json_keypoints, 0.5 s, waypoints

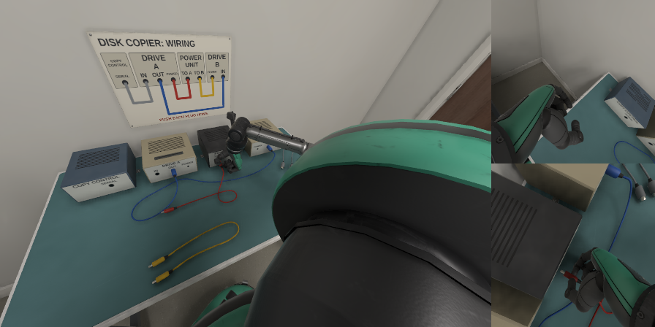R 454 -374 34, 51 48 -71, -30 -67 -68, 0, tips 19 35 106, 19 56 108, 7 45 62, -11 43 55, -22 42 50. L 521 203 182, 16 -75 -64, -74 -52 43, 15, tips 17 -25 106, 17 -68 108, 6 -43 74, -10 -40 66, -21 -39 59. Base. Head -50 40. Camera 102 -65 513, 42 -58 -70, -76 -65 8
{"right": {"points": [392.9, -432.3, 119.7, 457.2, -367.3, 41.3, 451.1, -381.0, 27.6], "thumb": [19.0, 35.2, 105.9], "index": [19.4, 56.0, 108.0], "middle": [6.7, 44.9, 62.3], "ring": [-10.6, 43.3, 55.2], "little": [-21.9, 42.3, 50.2]}, "left": {"points": [501.6, 293.3, 258.2, 507.9, 193.8, 189.1, 533.8, 212.2, 173.9], "thumb": [17.3, -25.4, 106.4], "index": [17.1, -68.0, 107.7], "middle": [6.5, -43.1, 73.7], "ring": [-10.1, -40.1, 65.8], "little": [-21.2, -38.9, 59.3]}, "base": [0.0, 0.0, 0.000], "head": [-0.866, 0.704]}

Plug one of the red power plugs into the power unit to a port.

{"right": {"points": [403.3, -436.9, 119.2, 467.7, -372.0, 40.9, 461.8, -385.4, 27.4], "thumb": [20.4, 42.9, 102.5], "index": [20.6, 48.8, 103.5], "middle": [6.6, 44.9, 62.2], "ring": [-10.0, 42.9, 55.5], "little": [-22.1, 42.2, 50.0]}, "left": {"points": [501.7, 293.4, 258.2, 507.9, 193.9, 189.1, 534.0, 212.4, 173.8], "thumb": [17.3, -24.5, 106.0], "index": [17.0, -67.7, 107.6], "middle": [6.5, -43.2, 73.8], "ring": [-10.2, -40.0, 65.8], "little": [-21.0, -39.5, 59.5]}, "head": [-0.865, 0.704]}
